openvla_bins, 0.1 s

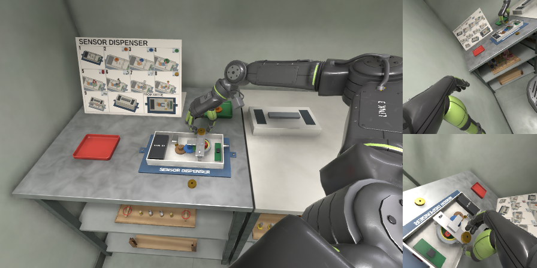R 1 -17 671, 0 70 71, -100 4 -4, 29, tips 15 25 124, 24 69 125, 6 69 125, -10 41 62, -21 38 57. L -480 275 101, 0 71 71, 7 71 -70, 96, tips 15 12 123, 21 -106 124, 4 -106 125, -13 -107 122, -28 -104 102. Base. Head -36 45. Camera 1341, 0 -71 -71

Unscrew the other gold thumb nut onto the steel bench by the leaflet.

128 128 128 128 146 147 77 128 128 128 128 128 128 128 128 128 128 128 128 128 128 129 128 128 128 128 128 128 255 128 128 128 128 128 128 128 128 128 128 128 128 128 128 128 128 128 128 128 128
